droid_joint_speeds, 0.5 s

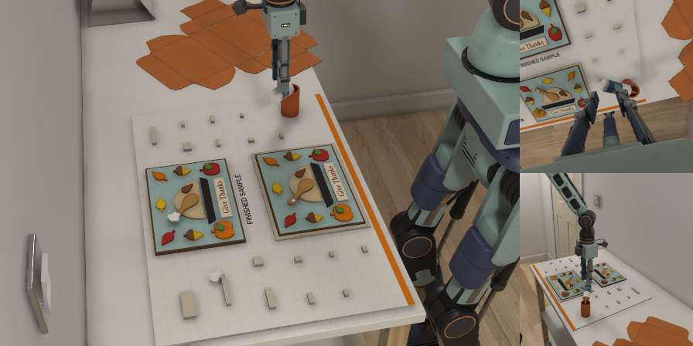R joints 15 32 -14 114 12 36 -37, 419 -199 157, -2 0 -100, 0 -100 0, 38. Torso joints 440. Base. Camera 711 1060 1018, -14 -74 -66, -98 20 -1

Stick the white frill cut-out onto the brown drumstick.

[-0.51, 0.21, 0.07, -0.23, 0.01, 0.04, 0.56, 0.73, 0.000, 0.000, 0.000, 0.000]
